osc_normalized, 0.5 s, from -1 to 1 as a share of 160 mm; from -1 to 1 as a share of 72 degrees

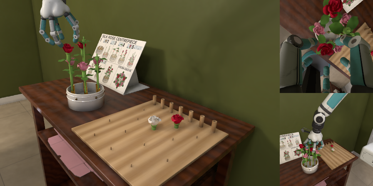R 471 338 304, 26 5 -96, -15 -98 -9, 78, tips 0 -47 146, 45 -14 147, 27 38 147, -27 38 147, -44 -14 146. Base. Camera 135 -471 418, 63 69 -37, 75 -66 3

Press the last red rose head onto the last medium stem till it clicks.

[0.023, -0.042, 0.060, -0.005, 0.002, 0.021, 0.08, 0.000, 0.019, 0.000, -0.021, 0.002, 0.000, -0.013, -0.022, 0.000, 0.012, -0.022, 0.000, 0.016, 0.003, 0.000, 0.000, 0.000, 0.000]
